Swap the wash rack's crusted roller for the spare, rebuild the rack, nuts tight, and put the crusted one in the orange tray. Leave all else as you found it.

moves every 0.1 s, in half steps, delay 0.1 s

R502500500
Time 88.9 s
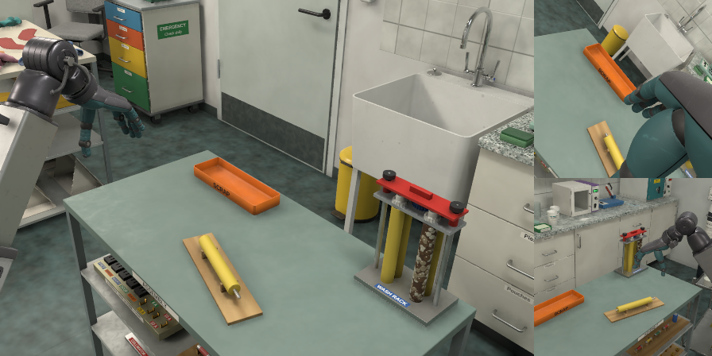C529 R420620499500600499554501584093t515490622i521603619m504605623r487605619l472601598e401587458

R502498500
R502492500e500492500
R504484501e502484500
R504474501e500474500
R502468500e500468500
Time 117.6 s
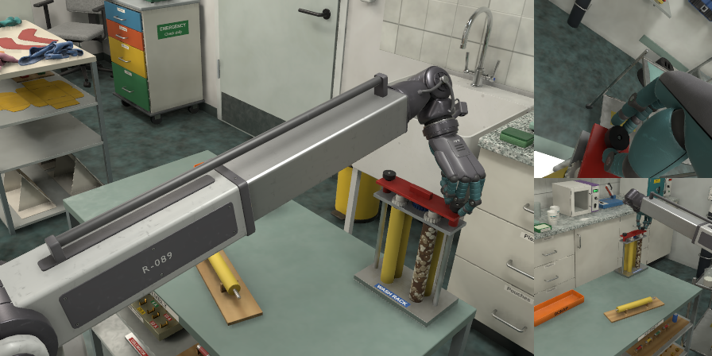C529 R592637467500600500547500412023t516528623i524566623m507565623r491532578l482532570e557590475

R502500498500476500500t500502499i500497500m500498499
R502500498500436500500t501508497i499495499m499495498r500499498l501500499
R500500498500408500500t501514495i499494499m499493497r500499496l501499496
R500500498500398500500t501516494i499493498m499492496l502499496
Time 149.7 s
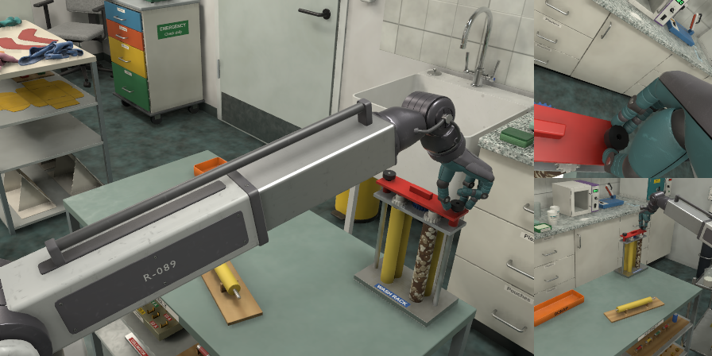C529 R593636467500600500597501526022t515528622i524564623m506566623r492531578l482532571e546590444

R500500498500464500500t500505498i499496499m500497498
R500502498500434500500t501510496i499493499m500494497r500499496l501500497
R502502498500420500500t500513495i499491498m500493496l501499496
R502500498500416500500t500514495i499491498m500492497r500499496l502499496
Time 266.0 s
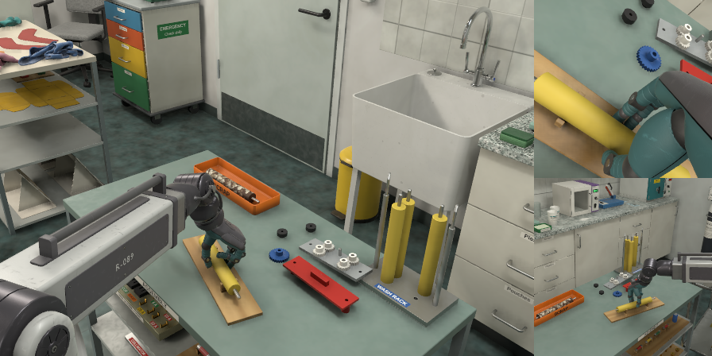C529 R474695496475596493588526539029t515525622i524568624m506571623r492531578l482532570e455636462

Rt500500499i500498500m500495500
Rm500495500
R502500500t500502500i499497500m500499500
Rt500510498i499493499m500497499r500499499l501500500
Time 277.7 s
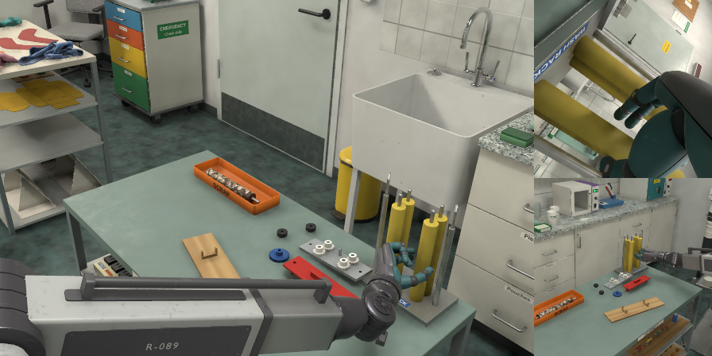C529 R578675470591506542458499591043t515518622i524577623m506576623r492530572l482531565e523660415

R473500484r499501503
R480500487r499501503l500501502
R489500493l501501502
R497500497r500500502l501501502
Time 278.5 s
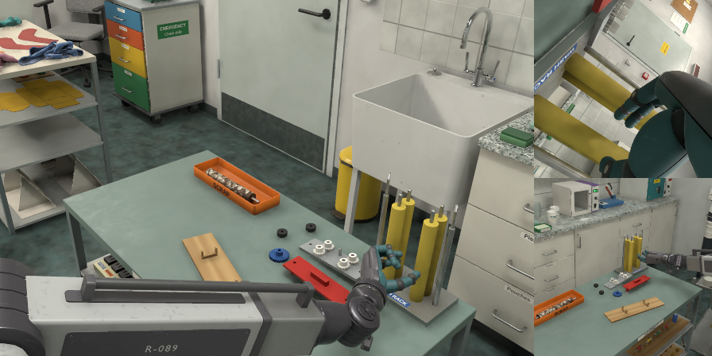C529 R572675468590503543457503590044t515518622i524577623m506577623r491531579l482532570e518660412

R486498509476490472500t500493500i500507500m500508500
R476498517468486462500t500490500i500510500m500510500
R470498526466480458500t501489499i500511499m500511500
R466496531467478456500
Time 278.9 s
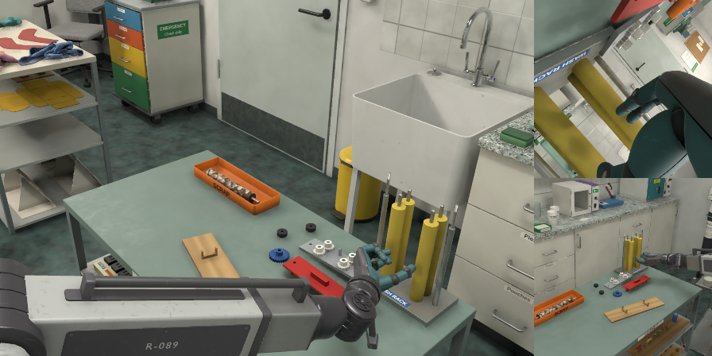C529 R567674472585492552453532582063t515509622i524587623m506587623r491531579l482532570e516657414

R466496533467478456500
R465498535467476456500t500498500
R469500536467474454500
R471500537469474454500
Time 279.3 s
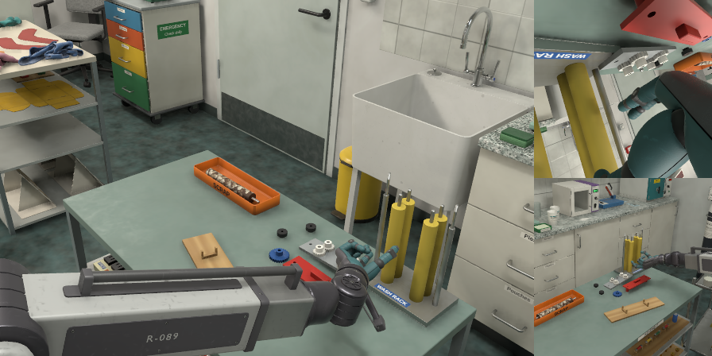C529 R559673480570481569457566561072t515504622i524591623m506591623r491531579l482532570e514654419

R474500535471474455500
R476502534471474455500
R478504532471474455500
R481504531473474455500
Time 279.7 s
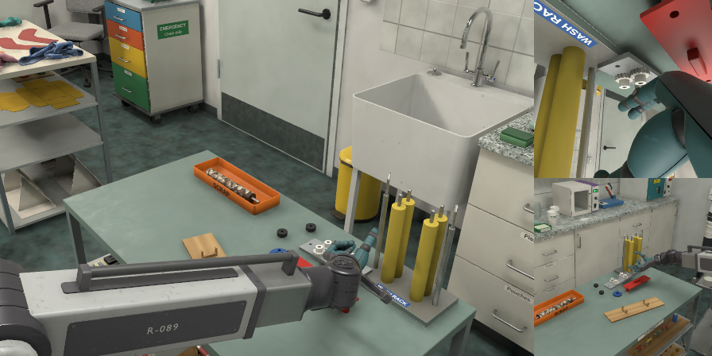C529 R553674488547478585474589537072t515504622i524591623m506591623r491531579l482532570e513651425

R485504529473472455500
R486504528473472455500
R488504526473472455500
R490506525473472455500
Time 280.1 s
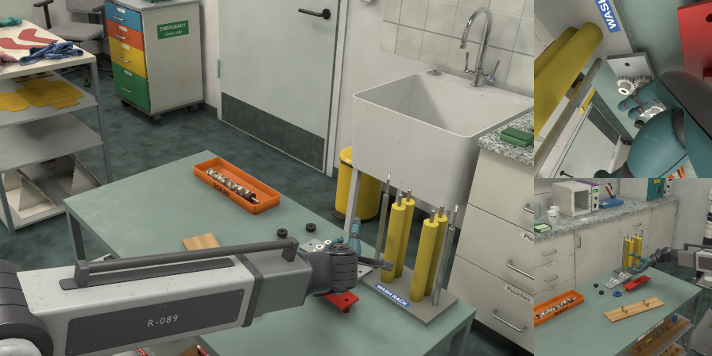C529 R548675496519487597505599512072t515504622i524591623m506591623r491531579l482532570e514648431

R493506523475470455500
R494504519475470455500
R496506518475470455500
R496506518473470455500
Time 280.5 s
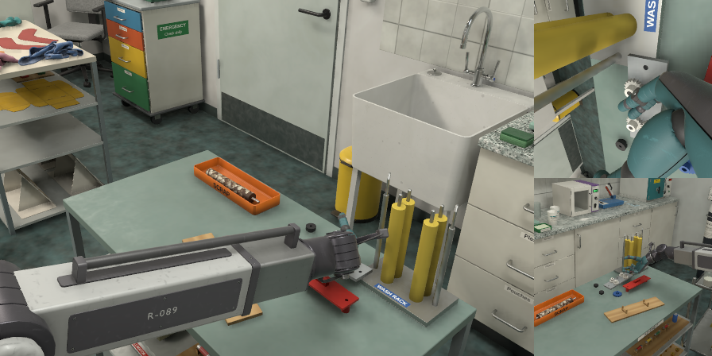C529 R546677500497502600533594499072t515504622i524591623m506591623r491531579l482532570e515645436

R496506518473468455500
R498506516475468457500
R499508514475468457500
R497506514475468457500
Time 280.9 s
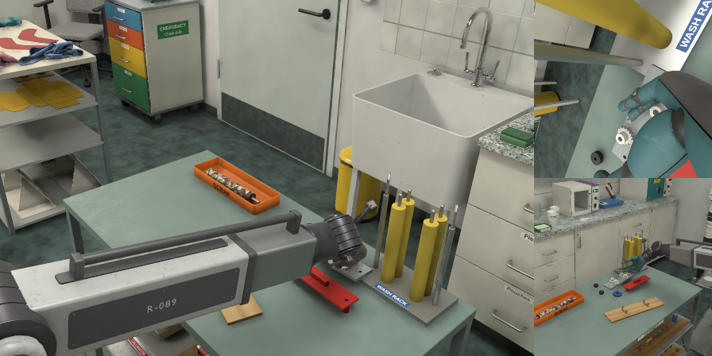C529 R545680503478527594563578493072t515504622i524591623m506591623r491531579l482532570e516642443

R497506514474466459500
R499506512472466459500
R499508512472466459500
R499508512472466461500
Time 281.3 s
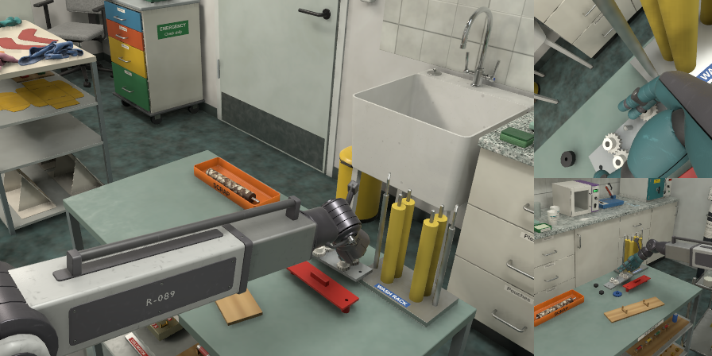C529 R543682505467554578584554498072t515504622i524591623m506591623r491531579l482532570e516639449

R500506510472464461500
R500506510471464463500
R500508508471464463500
R498508508471464463500
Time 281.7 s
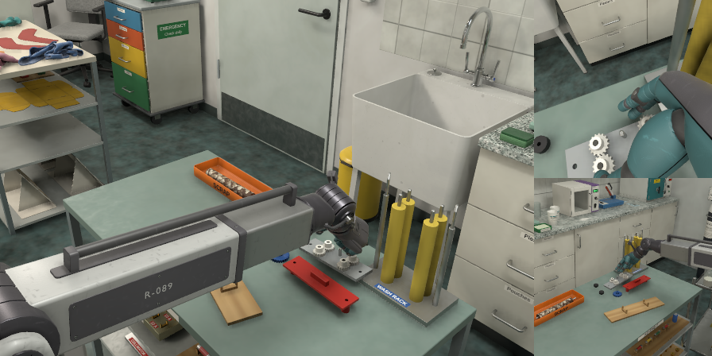C529 R543685507468578554594530514072t515504622i524591623m506591623r491531579l482532570e515636456

R496508507469462464500
R498510508469464466500
R498510508469464466500
R499510506469462466500
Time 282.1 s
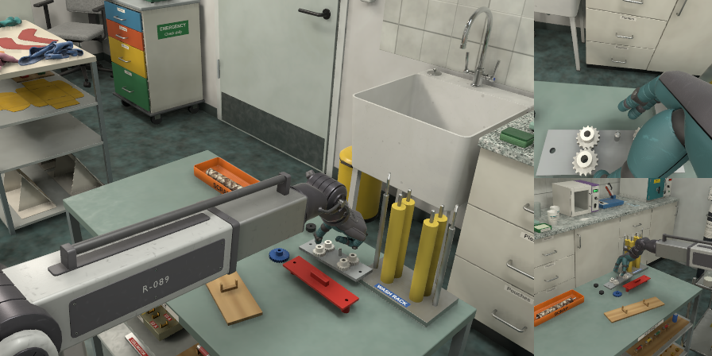C529 R543688507479594526593511535072t515504622i524591623m506591623r491531579l482532570e512635464

R497510505467462466500
R497510505466462468500
R497512503469466473500
R498516502476472478500
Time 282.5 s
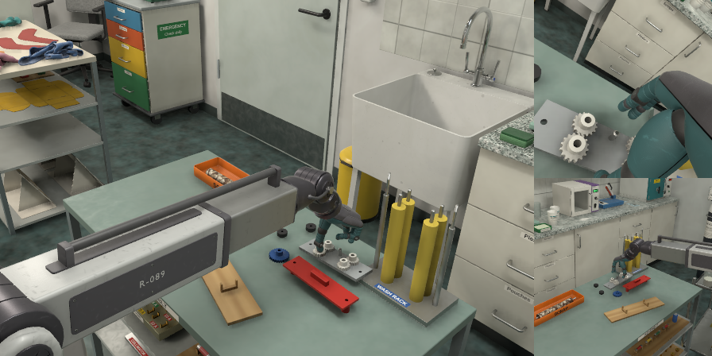C529 R543690508498600498581503558072t515504622i524591623m506591623r491531579l482532570e508636471

R500516500487484487500
R500514500
R502510498
hold
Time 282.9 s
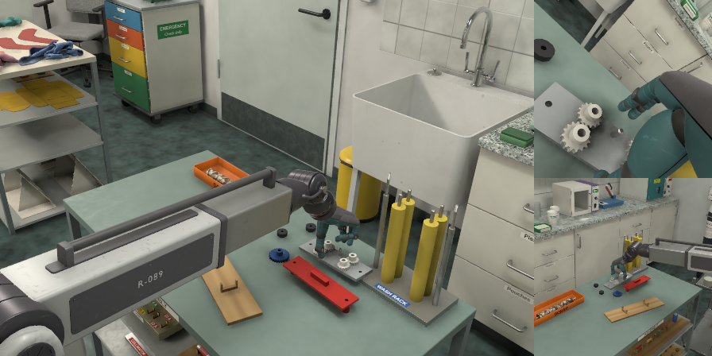C529 R543693508504600491577502564072t515504622i524591623m506591623r491531579l482532570e506638473

hold
R500498498500500500500
hold
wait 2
R502506498
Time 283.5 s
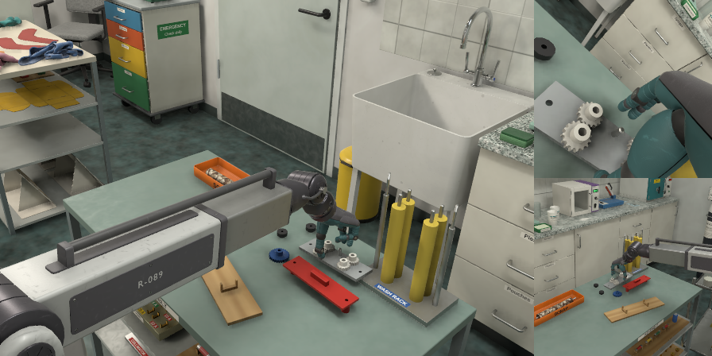C529 R543693508504600491577502564072t515504622i524591623m506591623r491531579l482532570e506638473

R502514498500502498500
R502522498
R500528498502502498500
R503528497
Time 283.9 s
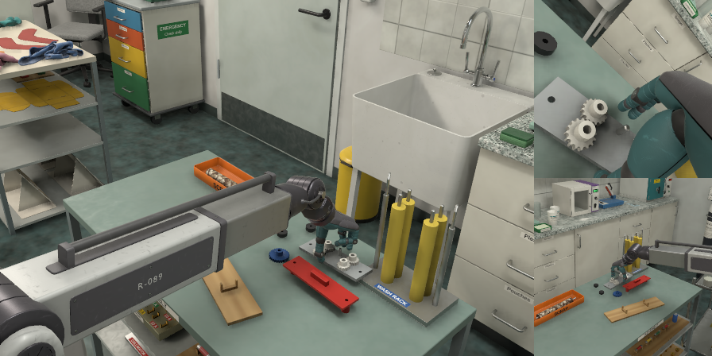C529 R543698507505600492578501563072t515504622i524591623m506591623r491531579l482532570e505642473

R503522497
R502512498
R502508498
hold
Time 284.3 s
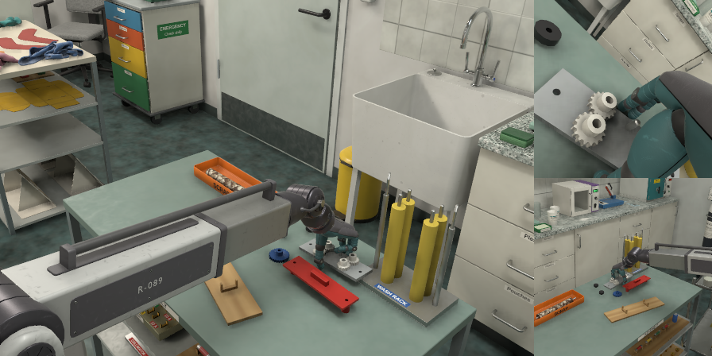C529 R543701507505600492578501563072t515504622i524591623m506591623r491531579l482532570e506645472

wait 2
Rt500503500i500497500m500497500
Rt500504500i500495500m500495500
Rt500504500i500494500m500495500
Rt500503500i500493500m500495500
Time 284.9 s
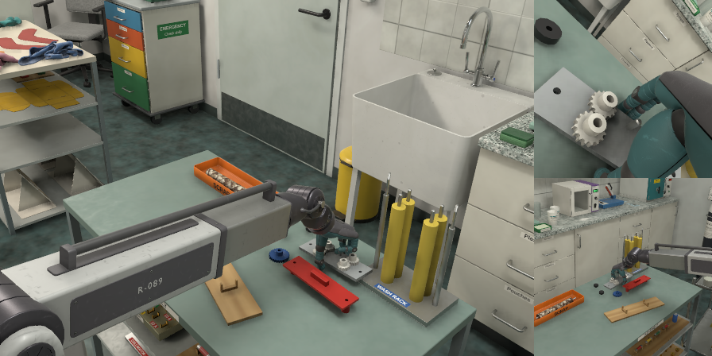C529 R543701507505600492578501563063t515508622i524585623m506586623r491531579l482532570e506645472

Rt500503500i500492500m500495500
Rt500503500i500493500m500495500
Rt500503500i500499500m500495500
Rt500499500m500495500
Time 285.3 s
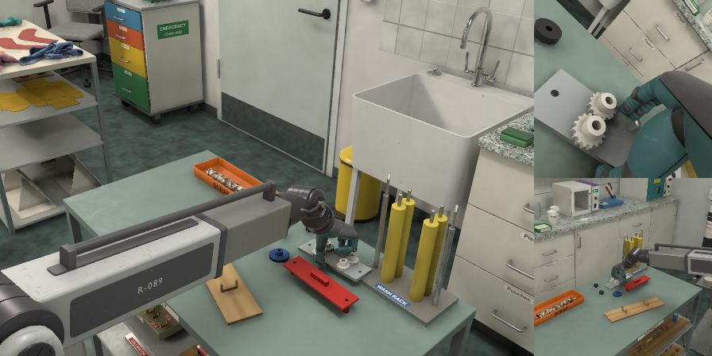C529 R543701507505600492578501563056t515510622i524580623m506581623r491531579l482532570e506645472

Rm500495500
Rt500507499i499494500m500497499r500500498l501500500
Rt500517498i499491500m500494499r500499496l501499497
Rt501523497i499488500m500491498l502499496
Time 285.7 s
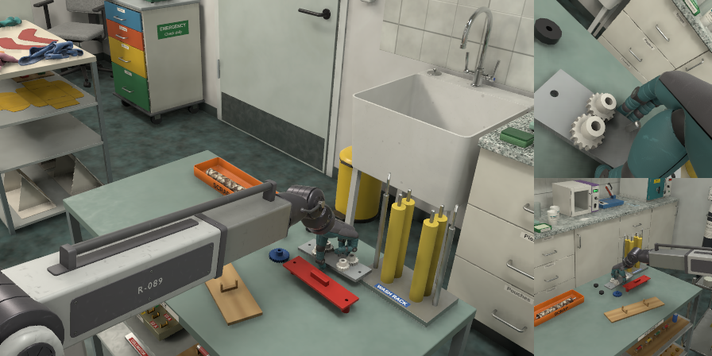C529 R543701507505600492578501563054t516511622i524580623m506580623r491531578l482532569e506645472

Rt501520497i499488499r500499496
R502496498t501521496i499487498m500488497r500499496l502499496
R500490498r500499496l501499496
R500478498i499487499r500499496l501499496
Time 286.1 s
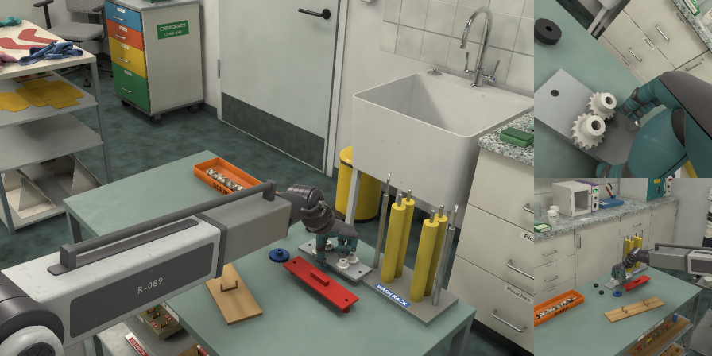C529 R543700507505600492578501563053t515512622i524579623m506580623r491530573l483531564e506645472

R500470500i499488499r500499496l501499496
R502472500r500499496
R502482498
R502492498r500499496l500501498
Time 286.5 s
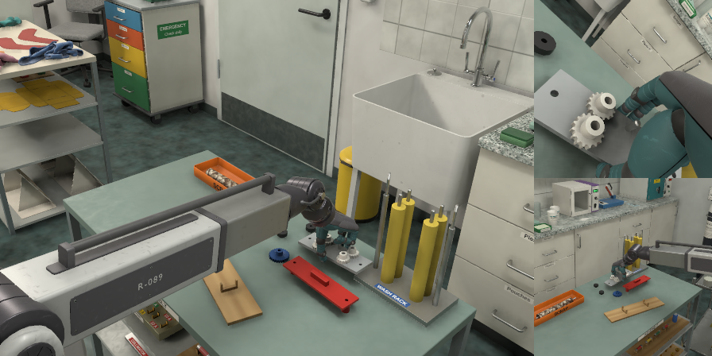C529 R543695507505600492578501563053t515512622i524579623m506580623r492529569l484530560e505640472

hold
Rm499489498r500500496
hold
hold
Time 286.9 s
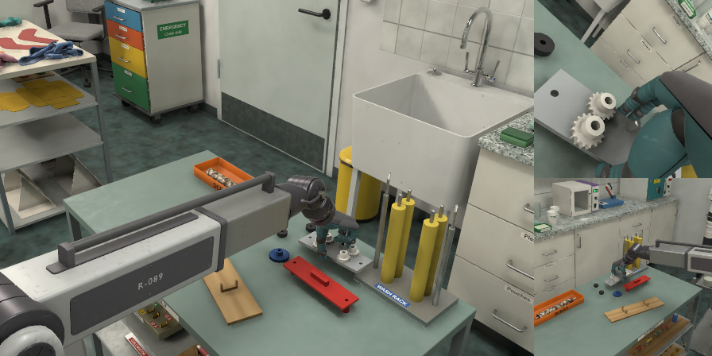C529 R543695507505600492578501563053t515512622i524579623m506580623r492528567l483531558e506640472

R501488496r500500497l500500499
R502474492502500500500
R501442478503500503500
R502414464503500503500
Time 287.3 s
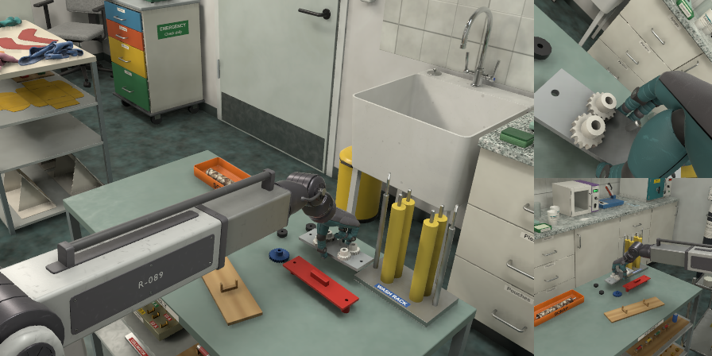C529 R543689505504600493578501563053t515512622i524579623m506580623r492528565l483531556e505635470

R503400458503500503500
R507400459501500504500
R513400460501500504500
R519398461
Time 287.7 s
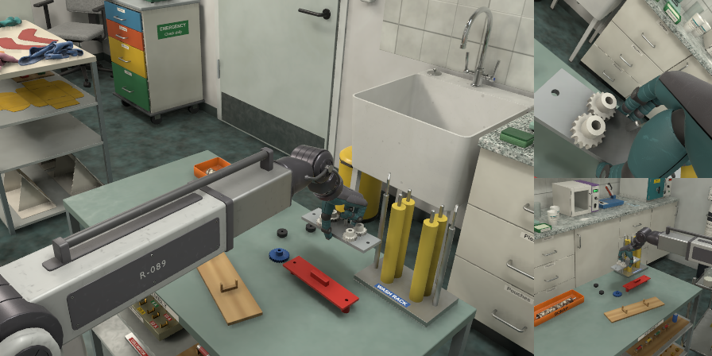C529 R544668497502600495578501563053t515512622i524579623m506580623r492528565l483531556e506617461

R525398461502500502500
R531400462502500502500
R541404464502500502500
R550408468502500502500
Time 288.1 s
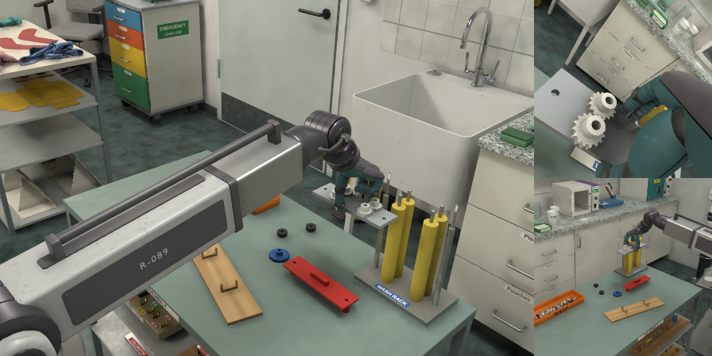C529 R551644488501600497578501563053t515512622i524579623m506580623r492528565l483531556e512599454

R563416473502500502500
R578428481502500502500
R592448492503500503500
R602466502
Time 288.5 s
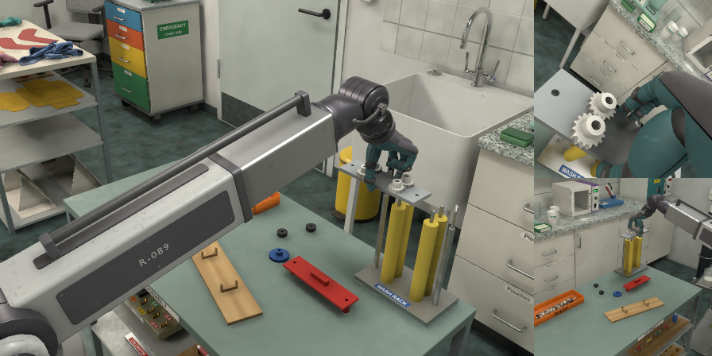C529 R565631485499600499578502563053t515512622i524579623m506580623r492528565l483531556e527586451

R600490510502500500500
R591508516502500500500
R566514515502500500500
R541510509502502500500
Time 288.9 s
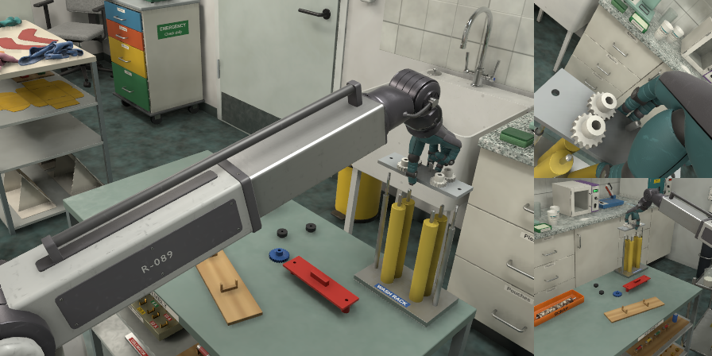C529 R584632487497600500577502563053t515512622i524579623m506580623r492528565l483531556e546585454

R518504502t500521496m500489498r500501498
R506500499
hold
hold
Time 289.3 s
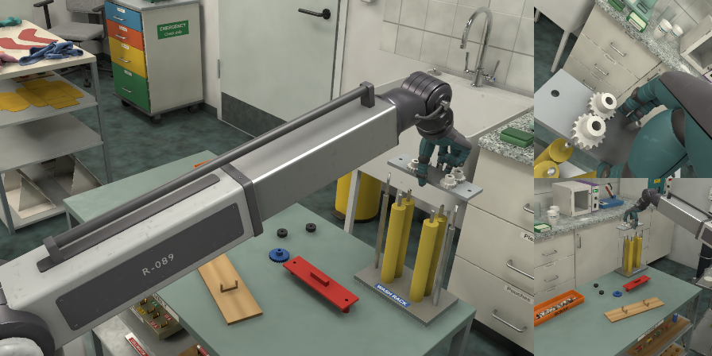C529 R586632488497600500578502563053t515512622i524579623m506580623r492529564l483531556e548586454

hold
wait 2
R494500492
R485504486
R474506478
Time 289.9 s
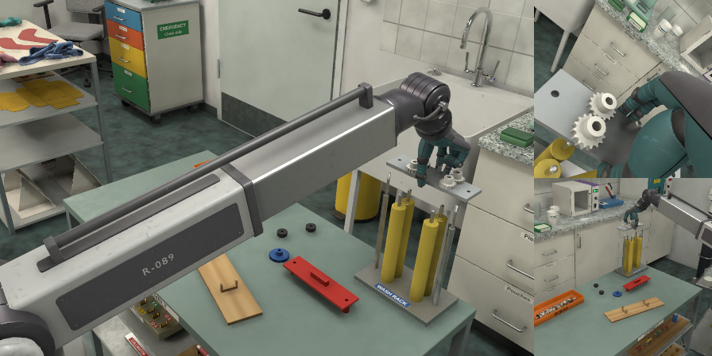C529 R584633487498600500578502563053t515512622i524579623m506580623r492529564l483531556e546587453

R471506473498502502500
R478506479
R490508490
hold
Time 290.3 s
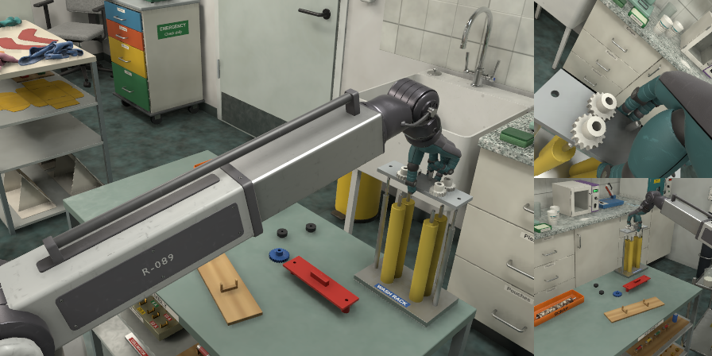C529 R579635483497600499578503562053t515512622i524579623m506580623r492529564l483531556e541588450

hold
hold
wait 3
R502500500
R502504500
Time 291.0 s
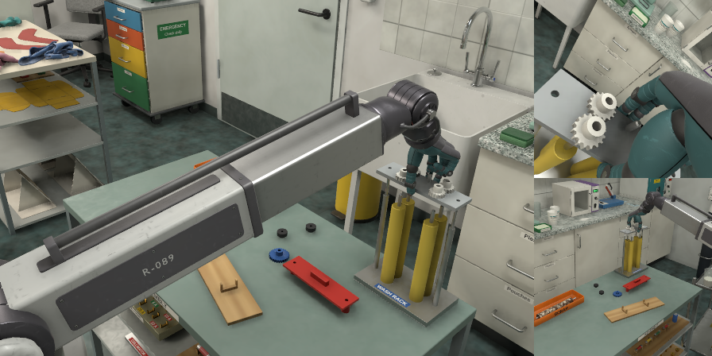C529 R580635483497600499578503562053t515512622i524579623m506580623r492529564l483531556e541588450

R500504498t502521496
R500504498
hold
R502502498
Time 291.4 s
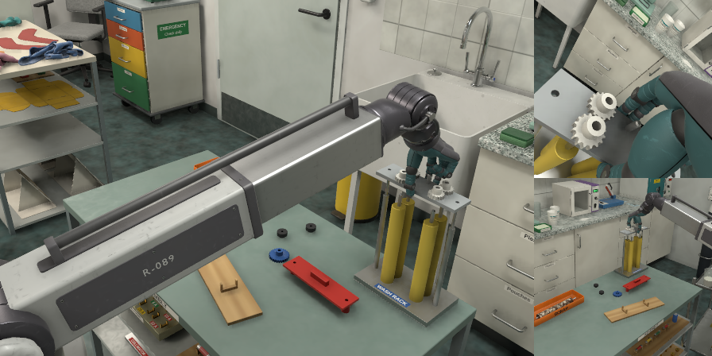C529 R580636483497600499578503562053t515512622i524579623m506580623r492529564l483531556e541590450

R500504498
R500504498
hold
hold
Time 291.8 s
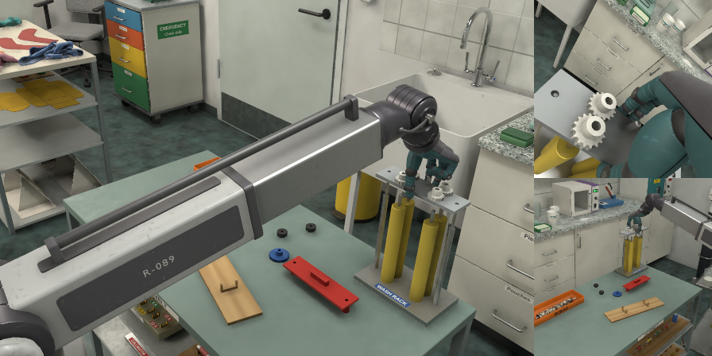C529 R580637483497600499578503562053t515512622i524579623m506580623r492529564l483531556e541590450

hold
R502500498
R502502498500500498500
R500506498
R500508498
R500510498
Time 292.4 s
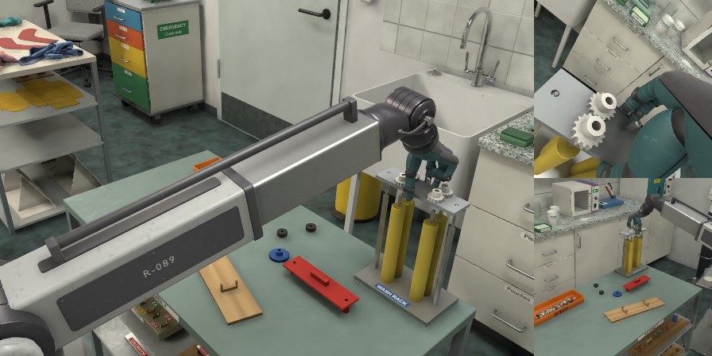C529 R580638483498600499578502562053t515512622i524579623m506580623r492529564l483531556e541592450

R502510498
R502510498
R500508498
R500508498
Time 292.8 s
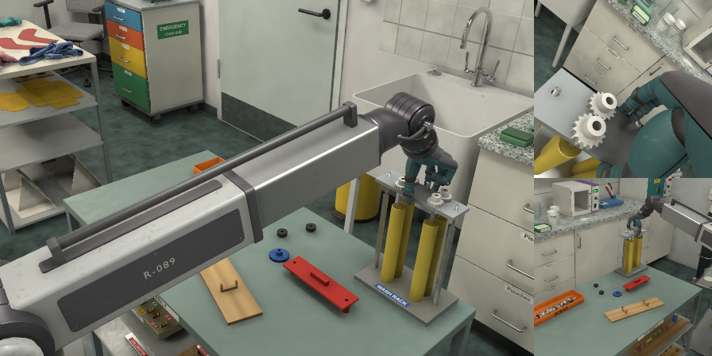C529 R580641483498600499578502562053t515512622i524579623m506580623r492529564l483531556e541594450

R500508498
R502510498
R502510498
R500510498
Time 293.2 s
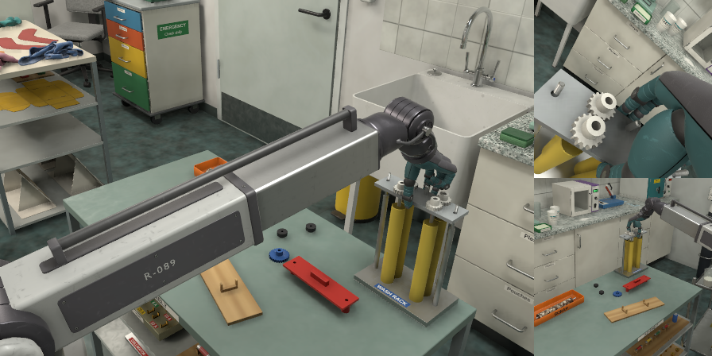C529 R580643483498600499578502562053t515512622i524579623m506580623r492529564l483531556e541596450

R500508498
R500510498
R502510498
R500510498
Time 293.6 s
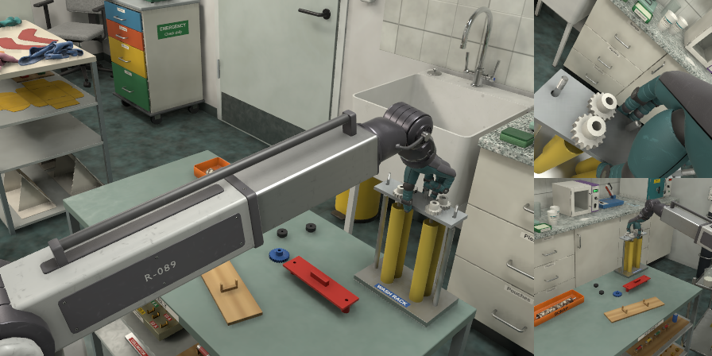C529 R580646483498600499578502562053t515512622i524579623m506580623r492529564l483531556e541598450

R500508498
R500508498
R502508498
R502510498
